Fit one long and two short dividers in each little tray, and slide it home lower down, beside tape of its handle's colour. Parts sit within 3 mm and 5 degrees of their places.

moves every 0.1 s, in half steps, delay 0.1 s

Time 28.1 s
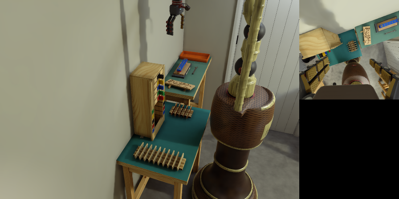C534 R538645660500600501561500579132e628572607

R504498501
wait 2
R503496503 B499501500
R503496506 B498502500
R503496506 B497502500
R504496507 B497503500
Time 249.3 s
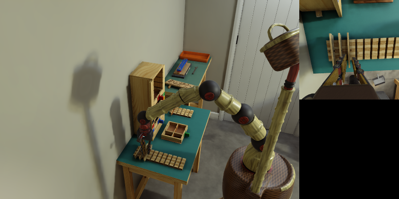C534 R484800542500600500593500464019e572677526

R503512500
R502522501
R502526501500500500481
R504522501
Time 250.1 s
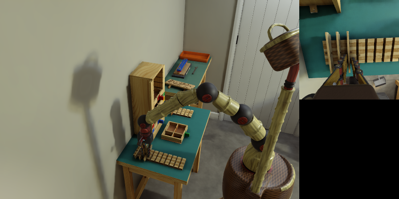C534 R484808542500600500593500464014e570680526

hold
hold
hold
R503484500
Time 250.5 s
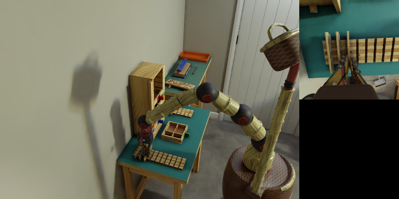C534 R484808542500600500593500464005e570680526

R503468500
R504450501500498500500
R513444502500496500500
R535460506500486500500
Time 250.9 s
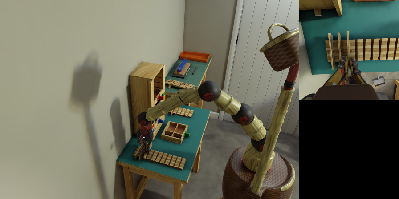C534 R484801542500600500594500465005e572678526

R557482510500476500500
R573492512500470500500
R581494515500466500500
R584494515498464499500
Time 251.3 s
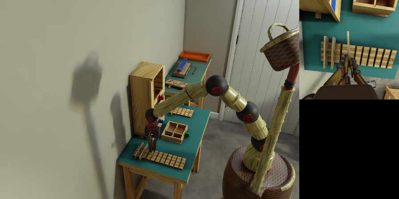C534 R497798544499600501599501483005e581670526

R585496516498464499500
R580496519500464500500
R577498524501462498500
R569496531501462498500
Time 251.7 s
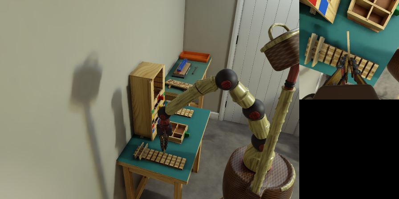C534 R515798548499600500599501511005e592662527

R564498538500464497500
R557498544498464499500
R549498551500464500500
R544498558501464498500
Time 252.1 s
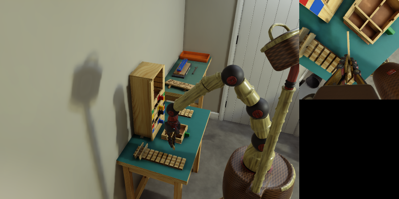C534 R526798555499600499594501535005e600658530

R540498564501464498500
R533500574500464500500
R527500577500464500500
R525500581502464501500
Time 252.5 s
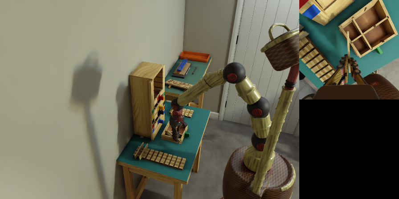C534 R535798572500600499579501562005e603658536

R522500581502462501500
R522500581503462500500
R522500581503464500500
R522500581502464501500
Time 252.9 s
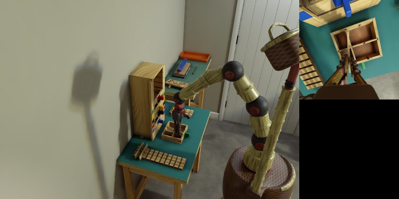C534 R540799590500600499558501581005e604660544

R523500574500466500500
R518498556501476498500
R511498536503484500500
R505498516
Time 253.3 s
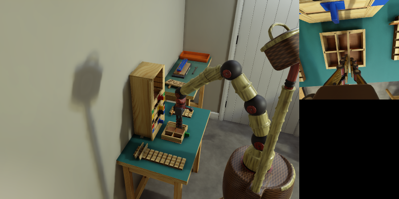C534 R544800604500600499539501592005e605663552

hold
hold
hold
R501498498
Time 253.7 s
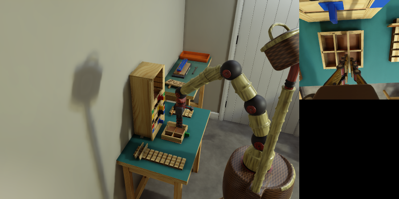C534 R544800605500600500537500593005e605663553

R501500498
R503504500
R502508501
R500508500
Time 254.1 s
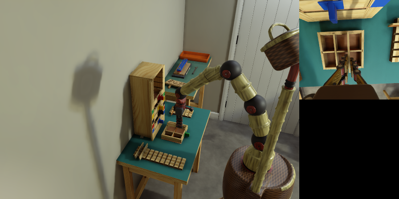C534 R544801605500600500537500593005e604663553

R501508498
R503508500
R503508500
R503508500
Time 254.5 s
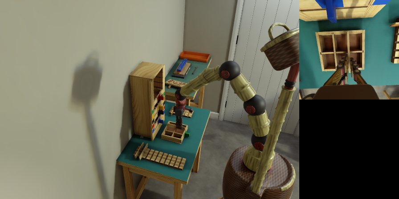C534 R544803605500600500537500593005e603665554

R503510500
R503512500
R503512500
R503510500
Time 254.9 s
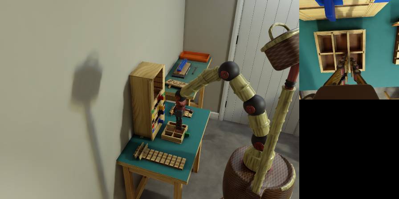C534 R544805605500600500537500593005e602665555

R503510500
R503512500
R503516500
R501512498
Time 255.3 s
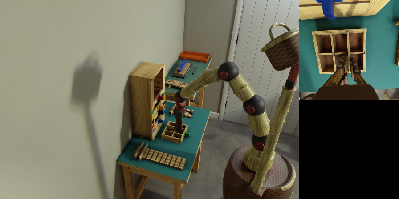C534 R544808605500600500537500593005e602666555

R501510498
R503508500
R503508500
R503508500
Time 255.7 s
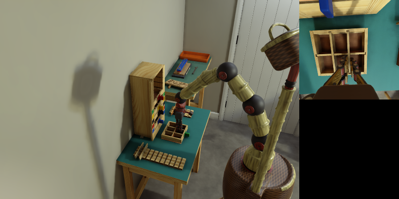C534 R544810605500600500537500593005e601667556

hold
hold
R502498501
hold
hold
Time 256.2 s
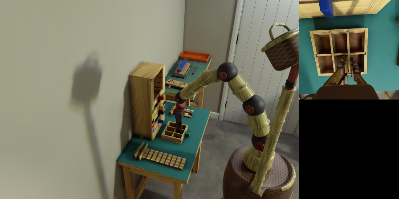C534 R544810605500600500537500593005e601668556

hold
R503496500
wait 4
R503496500500500500513
hold
hold
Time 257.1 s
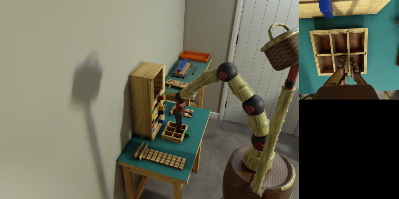C534 R544810605500600500537500593005e601667556

hold
hold
hold
R500496500
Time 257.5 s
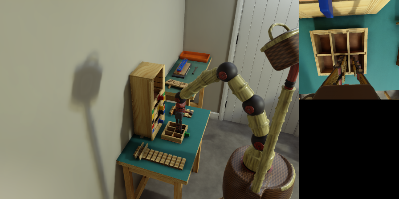C534 R544809605500600500537500593019e601667556

R501492498
R503478500
R504458501500500503500
R510456507503500510500
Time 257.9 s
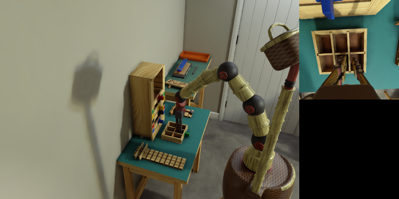C534 R544807605500600500537500593019e601667555

R518470516506500519500
R525486523509500524500
R527492525511500528500
R527496525512500531500
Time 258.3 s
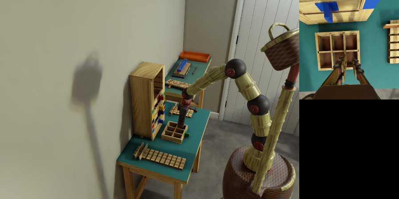C534 R548801609485599505537500593019e610661553

R528496526512500531500
R528496523511500526500
R523496519510500520500
R515498513506500515500
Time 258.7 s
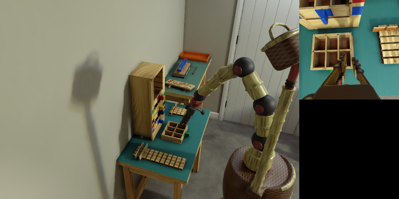C534 R553801614465593514537501593019e620659551

hold
hold
hold
hold
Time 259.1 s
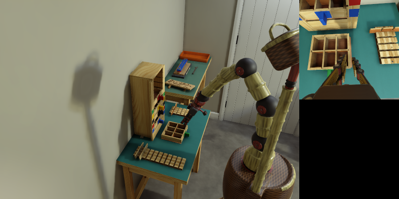C534 R554801616460591515537501593019e623660551

hold
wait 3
R497506500
R494518501
R490528503
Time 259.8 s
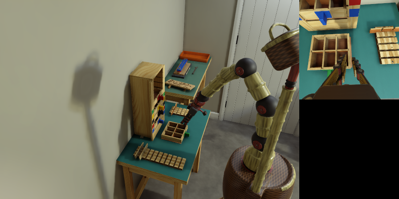C534 R554802616461591515537501593019e622660551

R488530503502500501481
R488526503
R493518502
R499506502500500500500
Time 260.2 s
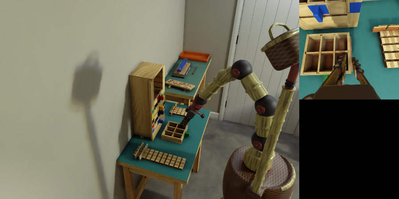C534 R551809616460591515537500593019e619664555

hold
hold
R501498498
hold
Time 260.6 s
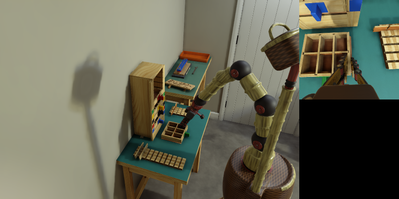C534 R551810617461591515537500593009e618665555

hold
hold
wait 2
R501486498499498502500
R502472497496498502500
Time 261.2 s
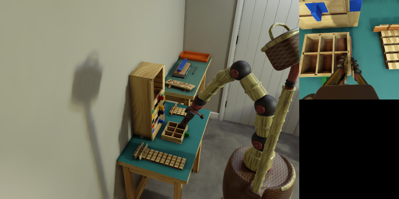C534 R550810617460591515537500593008e618665555

R503448492
R504428488
R502410491
R500400497
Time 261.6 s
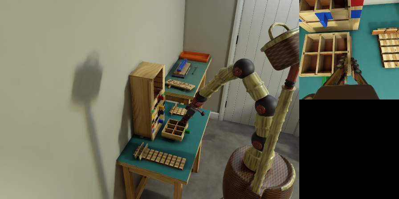C534 R551801615460591514536502593008e622660551

R500396500
R500394500
R500394500
R499394502
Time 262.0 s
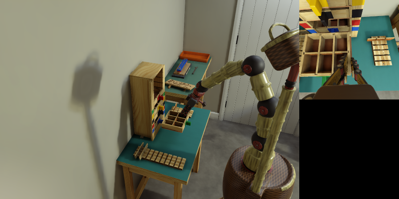C534 R551779615460591514536501593008e629651541

R499394502
R499400502
R492418504
R484440508
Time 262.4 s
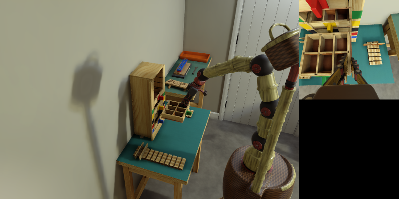C534 R551758615460591514536501593008e636647533

R467466515
R454484518
R458496513
R473494510
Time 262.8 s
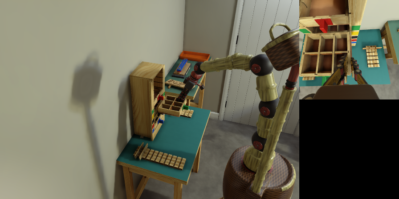C534 R544750618461591514536502593008e633647534

R490492503
hold
R501496498
R500496500499498502500
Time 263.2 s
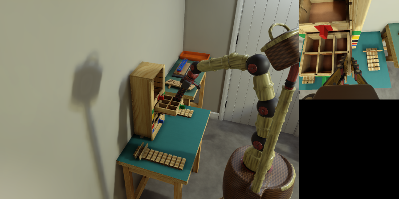C534 R540749619460591514536502593008e631648536

hold
R503496500499500502500
hold
R500496503
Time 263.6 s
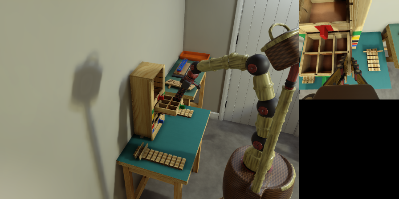C534 R540750619460591513535502594008e631648536

R498498506
R496500505
hold
hold
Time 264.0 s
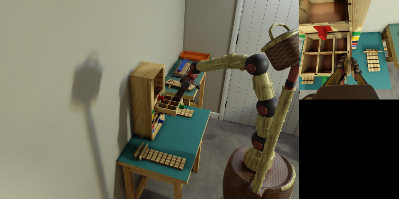C534 R539750620460591513535502593008e630648537

R501496498
hold
R500498500
R500498500
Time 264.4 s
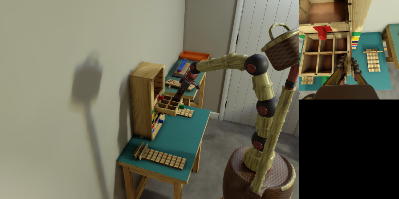C534 R539750620460591514536502593008e630648537

hold
R500496500
R496496502
R493494502
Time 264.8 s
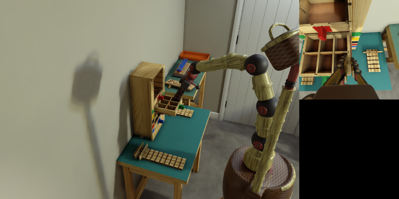C534 R539751620460590514536502593008e630648538

R493494502
hold
hold
hold
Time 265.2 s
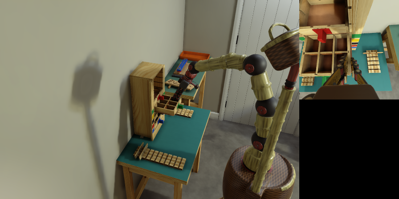C534 R537750621460591513536502593008e629649539

R492496501
R480496507
R468496513
R458496516
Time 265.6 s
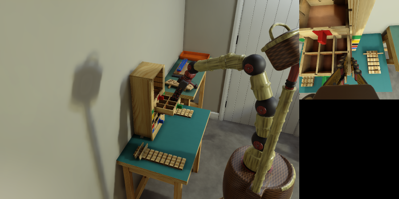C534 R535750622460591513535502593008e627650540

R455496517
R457496515
R466496512
R477496508500500500510
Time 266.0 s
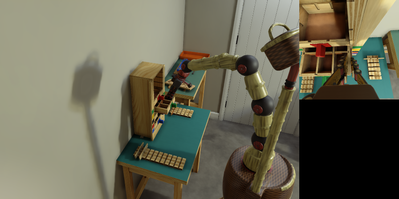C534 R525750626460591513536502593008e621653545

R489496504
hold
hold
hold
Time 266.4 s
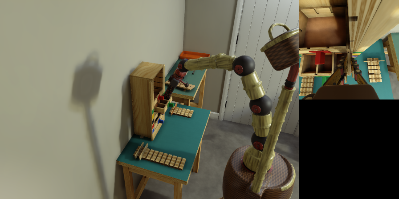C534 R521750627460591514536502593009e618654547

hold
R503496500
R507486498502500501500
R514472495503502500500
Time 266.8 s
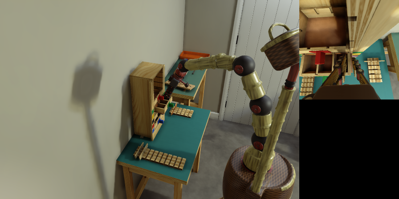C534 R521750627460591513536502593018e618654547

R522456491503502500500
R527452487
R533466472
R540486455
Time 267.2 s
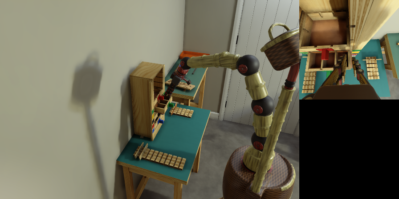C534 R525742625460590515536500593018e623651542

R552494436
R561496424
R559498424
R546506437
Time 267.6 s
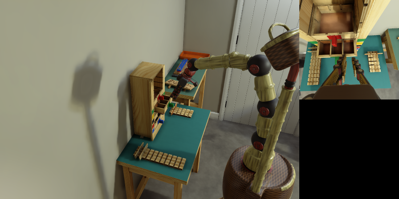C534 R536741612460590516537500593018e633646531

R527524460
R510540480
R497542490
R491532496
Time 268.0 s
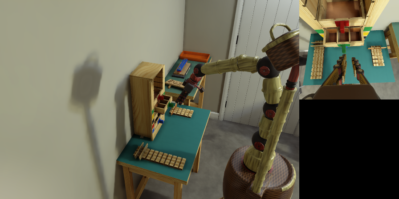C534 R542746602460590515537500593018e639645525

R482516501
R473504510
R462498514
R454498518
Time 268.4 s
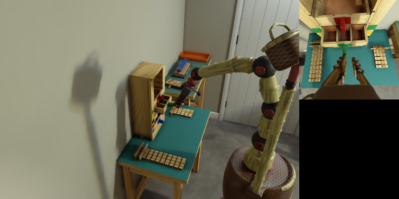C534 R537751603460591515536500593018e635646528

R453498520
R454496518
R465496514502500501500
R478494509
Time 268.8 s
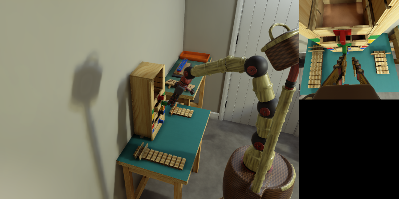C534 R527752607461591515536501593018e627648534

R488494506
R491494506
hold
R500498500
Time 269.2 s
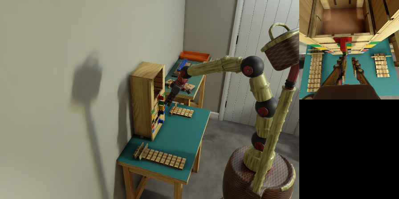C534 R523751609461591515536500593018e624650536

hold
hold
R511488496500500500516
R519474491500500503500
R517446487502500507500
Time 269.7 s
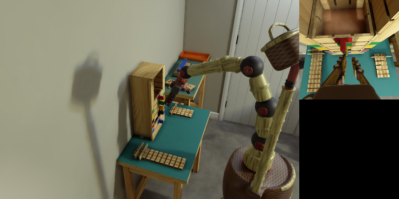C534 R523751609461591515536500593018e625649535

R509422484504500508500
R492416487504500508500
R476428495501500508500
R472452504501500506500
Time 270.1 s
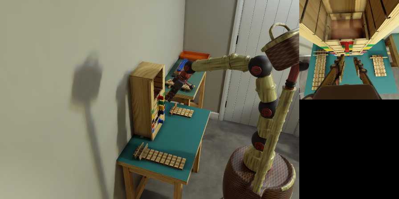C534 R524736605455588518536500593034e632646529

R477474508
R488488506
R499494502
hold
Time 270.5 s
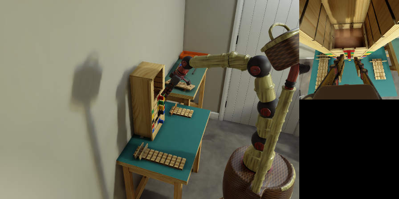C534 R519730606454587518537500593034e630646530

hold
hold
hold
R503498502
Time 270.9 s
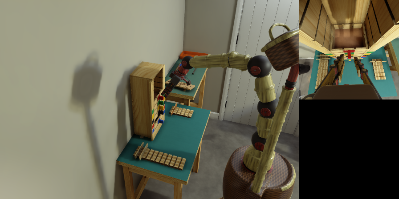C534 R519730606453587518537500593034e630646530

hold
R503498502
hold
hold
hold
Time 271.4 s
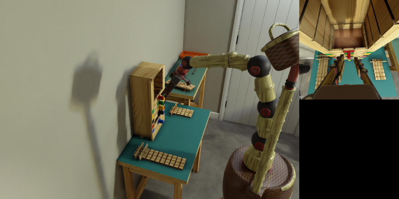C534 R519730607453587518536500593034e630646530

R499506502
R492516504
R485528507
R482532507500500500465
R486528505
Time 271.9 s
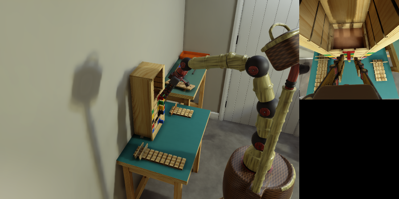C534 R517734608453587518536500593034e627647532

R493516502
R499506502
hold
hold
